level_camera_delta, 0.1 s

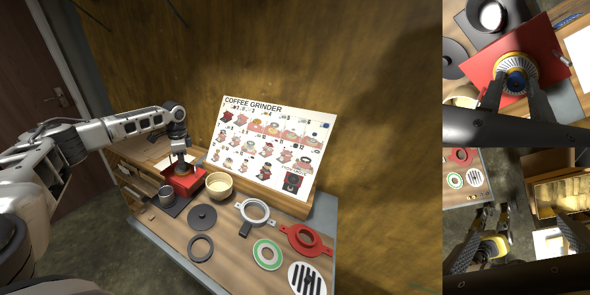R 372 8 -5, 0 100 0, 86 0 -51, 110. L -153 398 505, 0 100 0, -25 0 97, 32. Base. Camera 549, 0 54 84, 100 0 0

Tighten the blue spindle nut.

R500500500 L500500500500498500485
